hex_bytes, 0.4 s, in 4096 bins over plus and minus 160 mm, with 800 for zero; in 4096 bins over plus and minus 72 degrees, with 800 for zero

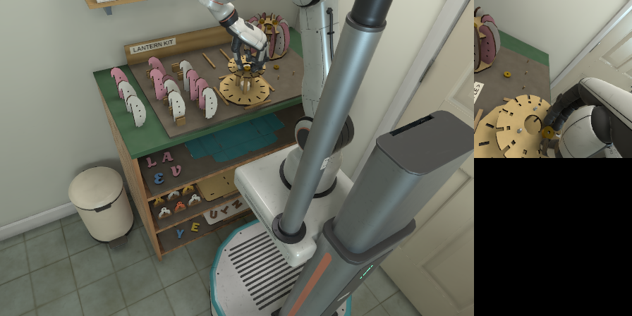R 84 689 1050, -1 100 -1, 100 1 9, 25, tips 21 43 177, 34 89 178, 9 89 178, -13 56 92, -31 56 84. Base. Camera 1699, 5 75 65, 100 -7 0

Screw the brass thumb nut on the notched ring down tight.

7FA808804801804301D178008008008008008008008008007FA805810800800800800800800
